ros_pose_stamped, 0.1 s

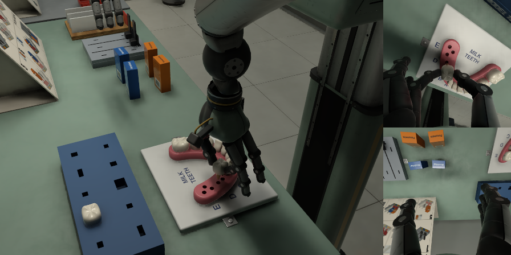R 442 -301 271, 0 0 -100, 0 100 0, 126, tips 0 -75 145, 23 74 147, 0 74 147, -23 74 147. L 340 111 84, -1 0 -100, 38 -93 0, 19, tips 0 20 144, 23 -78 145, 0 -17 146, -23 -79 145. Base. Camera 633 580 599, -35 -71 -61, -90 44 0
right_pose: {position: {x: 0.4419, y: -0.3007, z: 0.2710}, orientation: {x: 0.000, y: -1.000, z: -0.001, w: 0.001}}
right_gripper: {position: 0.1261}
right_thumb: {thumb_x: 0.0000, thumb_y: -0.0753, thumb_z: 0.1451}
right_index: {index_x: 0.0230, index_y: 0.0737, index_z: 0.1467}
right_middle: {middle_x: 0.0000, middle_y: 0.0737, middle_z: 0.1467}
right_ring: {ring_x: -0.0230, ring_y: 0.0736, ring_z: 0.1467}
left_pose: {position: {x: 0.3404, y: 0.1111, z: 0.0845}, orientation: {x: 0.981, y: 0.193, z: -0.007, w: 0.000}}
left_gripper: {position: 0.0192}
left_thumb: {thumb_x: 0.0000, thumb_y: 0.0199, thumb_z: 0.1444}
left_index: {index_x: 0.0230, index_y: -0.0776, index_z: 0.1448}
left_middle: {middle_x: 0.0000, middle_y: -0.0169, middle_z: 0.1457}
left_ring: {ring_x: -0.0230, ring_y: -0.0792, ring_z: 0.1448}
base: {forward: 0.0000, left: 0.0000, turn_left: 0.000}

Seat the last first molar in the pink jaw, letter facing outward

right_pose: {position: {x: 0.4419, y: -0.3006, z: 0.2710}, orientation: {x: 0.000, y: -1.000, z: 0.000, w: 0.001}}
right_index: {index_x: 0.0230, index_y: 0.0736, index_z: 0.1468}
left_pose: {position: {x: 0.3406, y: 0.1111, z: 0.0809}, orientation: {x: 0.980, y: 0.197, z: -0.006, w: -0.005}}
left_gripper: {position: 0.0044}
left_thumb: {thumb_x: 0.0000, thumb_y: 0.0117, thumb_z: 0.1412}
left_index: {index_x: 0.0230, index_y: -0.0777, index_z: 0.1447}
left_middle: {middle_x: 0.0000, middle_y: -0.0035, middle_z: 0.1405}
left_ring: {ring_x: -0.0230, ring_y: -0.0791, ring_z: 0.1449}
base: {forward: 0.0002, left: -0.0001, turn_left: 0.000}
